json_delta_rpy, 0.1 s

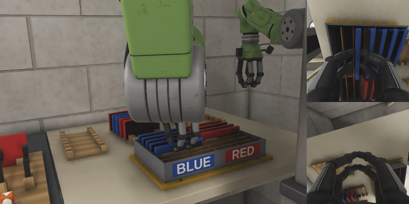R 472 -334 171, 0 0 -100, -98 22 0, 0, tips 18 -7 144, 18 4 144, -18 4 143, -18 -6 143. L 308 60 73, 14 0 -99, 99 0 14, 7, tips 19 11 146, 18 -12 146, -18 -12 147, -18 11 147. Base. Camera -270 391 317, 89 -40 -20, -42 -91 -4

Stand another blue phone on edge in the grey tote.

{"right": {"thumb": {"thumb_x": 0.0, "thumb_y": -7.8, "thumb_z": 2.9}, "index": {"index_x": 0.0, "index_y": 11.0, "index_z": 5.9}, "middle": {"middle_x": 0.0, "middle_y": 9.9, "middle_z": 5.0}, "ring": {"ring_x": 0.0, "ring_y": -9.9, "ring_z": 5.0}}, "left": {"grip": 0.08, "thumb": {"thumb_x": 0.0, "thumb_y": 1.0, "thumb_z": -0.8}, "middle": {"middle_x": 0.0, "middle_y": -1.9, "middle_z": -0.7}, "ring": {"ring_x": 0.0, "ring_y": 0.9, "ring_z": -0.7}}}
